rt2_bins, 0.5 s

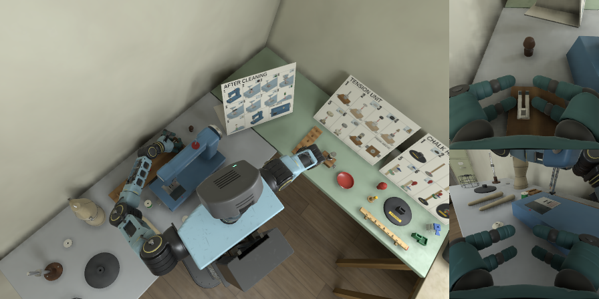R 195 -26 64, 46 85 -26, 88 -47 0, 22, tips 19 -19 109, 19 19 109, -19 19 109, -19 -18 109. L 538 -84 23, 21 -79 -57, -97 -25 0, 21, tips 19 19 109, 19 -19 109, -19 -19 109, -19 19 109. Base. Camera 5 163 1290, 25 -31 -92, -56 -82 12

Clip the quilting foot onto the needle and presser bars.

0 128 128 128 128 128 128 205 128 128 128 128 128 128 128 128 128 128 128 128 128 128 127 128 128 128 233 128 122 128 128 133 128 128 133 128 128 124 128 128 128 128
